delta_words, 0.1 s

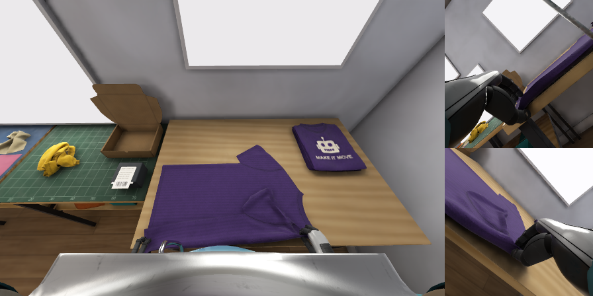R 308 652 78, 0 95 30, -2 -30 95, 0, tips 16 43 122, 20 58 125, 4 57 125. L -284 678 47, 0 71 70, 1 70 -71, 34, tips 15 -24 124, 21 -72 125, 4 -74 125. Base. Head 0 52. Camera 690, 0 79 62, 100 0 0

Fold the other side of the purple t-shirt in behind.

Rt504531482i500475488m500488493 L up 1 near 1 close 4t500499500i500504499m500503500 B500500500
